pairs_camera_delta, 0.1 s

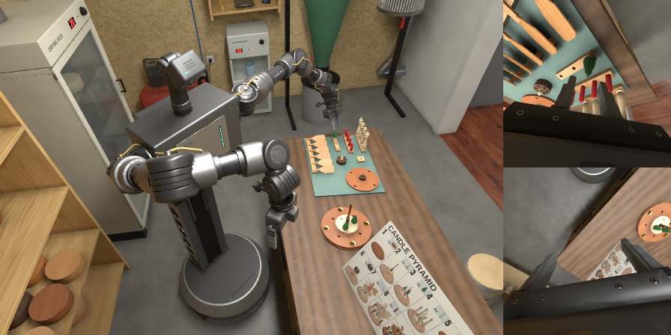R 91 183 937, 8 70 71, 48 -65 59, 110. L 470 -229 1752, 29 84 46, 76 -50 43, 37. Base. Camera 1219, -8 -70 -71

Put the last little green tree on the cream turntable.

R: position x=+0 y=+1 z=+0 | L: position x=+0 y=+2 z=+3 rotation rx=+0.2 ry=+0.1 rz=-0.2 | base forward=+0 left=+0 turn_left=+0.0
